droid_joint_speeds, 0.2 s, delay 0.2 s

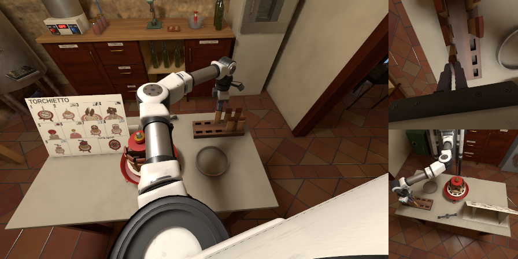R joints -2 93 97 71 85 85 36, 763 -345 151, 0 1 -100, -97 26 0, 9. Torso joints 687. Base. Camera 243 -25 693, 60 -21 -77, -33 -95 0

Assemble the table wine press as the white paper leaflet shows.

[-0.55, 0.28, -0.16, 0.69, -0.20, 0.09, -1.30, 1.00, 0.000, 0.000, 0.000, 0.00]
